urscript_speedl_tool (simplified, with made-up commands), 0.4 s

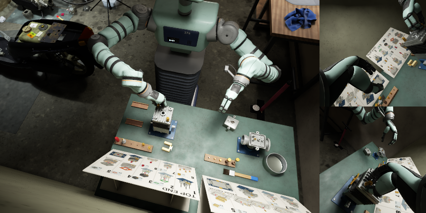R -16 765 408, -1 100 0, 96 1 -28, 12, tips 13 28 104, 20 53 105, 5 52 105. L 263 727 372, -22 90 -37, 46 43 78, 37, tips 12 -14 105, 17 -64 105, 4 -64 106. Base. Camera 969, -1 89 46, 100 1 0

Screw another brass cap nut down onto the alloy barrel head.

right: speedl(in_tool([0.000, 0.000, 0.000, 0.01, -0.01, 0.96]), a=5)
right: rq_move(242)
right: set_thumb([0.000, 0.002, -0.001])
right: set_index([0.000, -0.006, 0.002])
right: set_middle([0.000, -0.021, 0.002])
left: speedl(in_tool([-0.001, 0.000, 0.000, 0.00, 0.00, 0.00]), a=5)
left: rq_move(138)
left: set_thumb([0.000, 0.000, 0.000])
left: set_index([0.000, 0.000, 0.000])
left: set_middle([0.000, 0.000, 0.000])
set_base([0.000, 0.000, 0.000])
